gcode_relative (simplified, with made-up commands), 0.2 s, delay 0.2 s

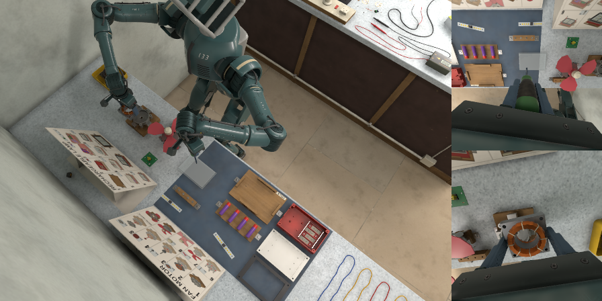R 452 -108 122, 0 0 -100, 26 -97 0, 78. L 388 331 320, -1 1 -100, -5 -100 -1, 29. Base. Camera 599 780 1422, -25 -31 -92, -77 64 0

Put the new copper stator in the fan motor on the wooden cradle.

T1 G91 G1 X-4.5 Y4.3 Z-1.7 A-0.1 B-0.1 C-0.7 S67.9
T2 G91 G1 X0.0 Y0.0 Z0.0 A0.0 B0.0 C0.0 S1.0
